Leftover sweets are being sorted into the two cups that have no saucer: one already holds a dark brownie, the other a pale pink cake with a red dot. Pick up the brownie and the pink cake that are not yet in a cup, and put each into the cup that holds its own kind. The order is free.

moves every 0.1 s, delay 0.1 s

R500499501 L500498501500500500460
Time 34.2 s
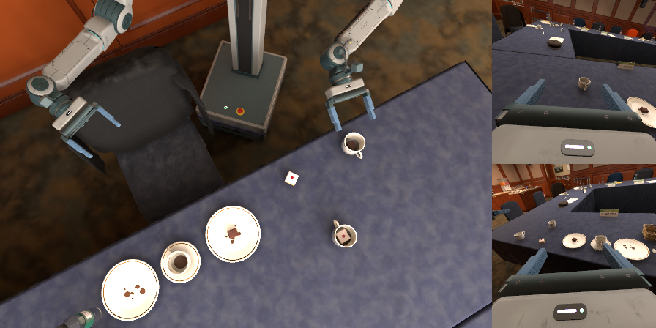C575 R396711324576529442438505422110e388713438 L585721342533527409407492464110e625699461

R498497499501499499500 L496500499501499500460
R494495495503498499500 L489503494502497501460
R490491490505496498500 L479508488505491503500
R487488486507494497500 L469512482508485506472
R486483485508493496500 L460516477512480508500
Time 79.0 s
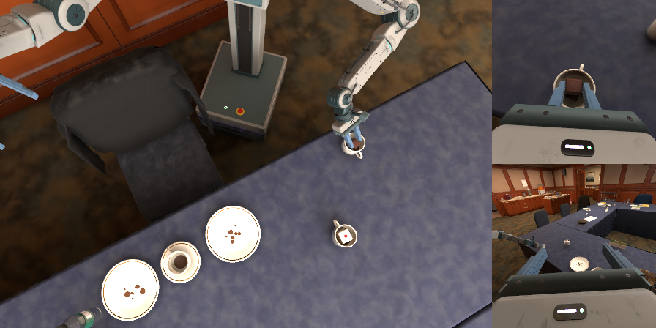C575 R385642311590522463463497407110e377666403 L605781347545572447424500435033e634724447

hold
hold
hold
L499498500
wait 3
L500499502500500500505
hold
hold
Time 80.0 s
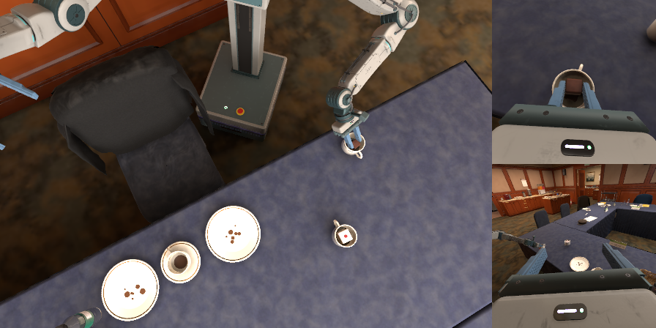C575 R385642311590522463463497407110e377666403 L605781346545572448424500435033e633725447

L500498501
hold
hold
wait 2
L499491501
L499482501
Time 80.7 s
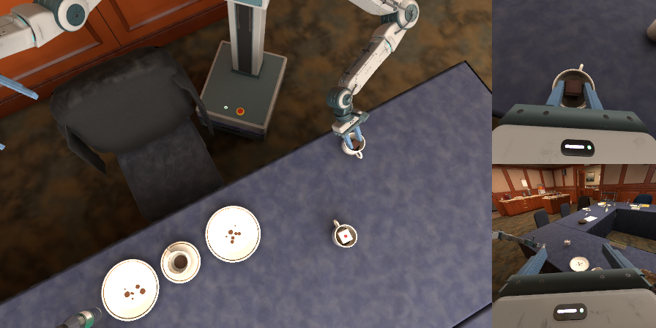C575 R385642311590522463463497407110e377666403 L605781346545572448424500435038e633725447

L500473501
L499469501
L497467502
L493466503
L489465504
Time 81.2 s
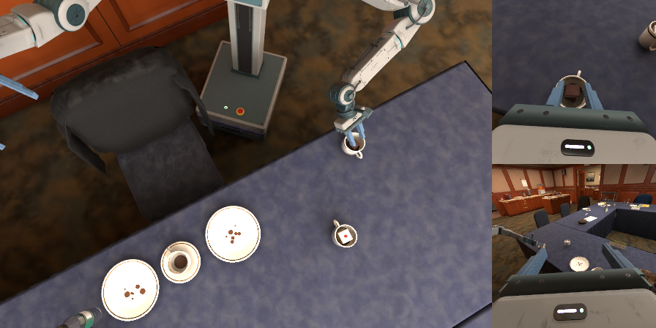C575 R385642311590522463463497407110e377666403 L605771346545572447424500435038e640705438

L484465505
L480465506
L477465507499499500500
L478469507
L482474506
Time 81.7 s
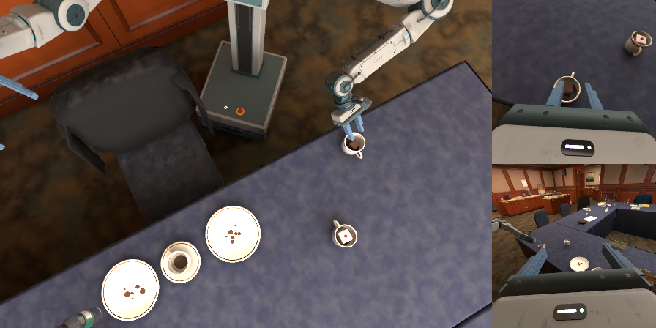C575 R385642311590522463463497407110e377666403 L597756348546572447425500434038e641700433

L489483504500500500500
hold
hold
hold
hold
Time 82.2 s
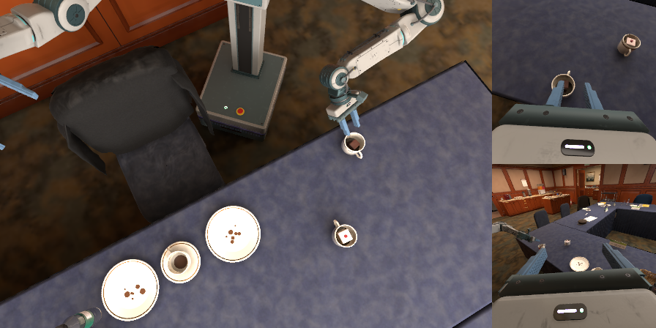C575 R385642311590522463463497407110e377666403 L593751349546572447425500434038e640704433

hold
hold
L501499502
hold
L501498502
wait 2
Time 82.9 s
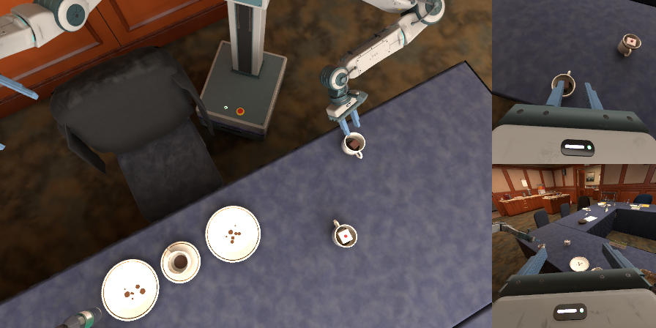C575 R385642311590522463463497407110e377666403 L593751349546572447425500434038e640703433

hold
hold
hold
hold
hold
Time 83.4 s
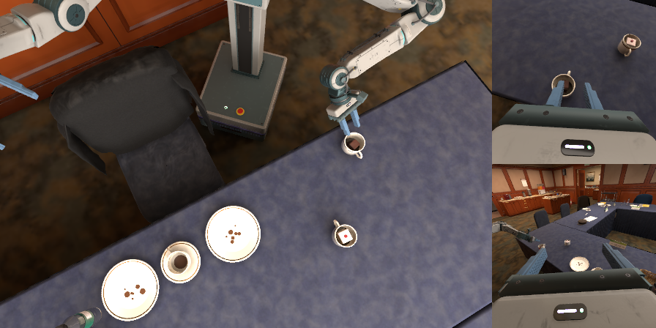C575 R385642311590522463463497407110e377666403 L593751349546572447425500434038e640703433

hold
hold
hold
hold
hold
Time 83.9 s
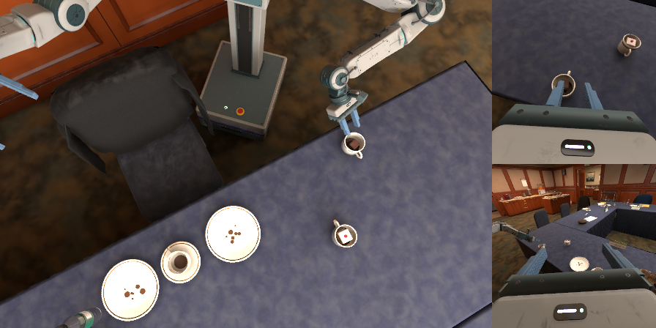C575 R385642311590522463463497407110e377666403 L593751349546572447425500434038e640703433

done
